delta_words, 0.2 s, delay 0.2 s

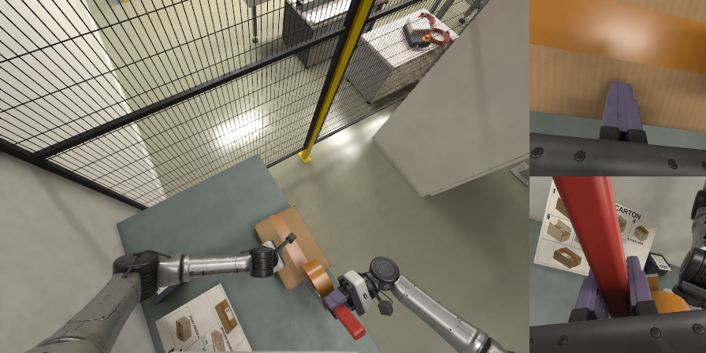R 185 684 -114, -88 0 -48, -41 -52 75, 22. L 45 861 30, 32 93 17, 48 0 -88, 0. Base. Head 0 69. Camera 1843, 0 93 36, 100 0 0

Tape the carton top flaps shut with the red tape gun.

R right 20 down 9 near 34 tipaway 5 tipleft 3 close 22 L down 4 near 1 tipaway 0 open 1 B500500500
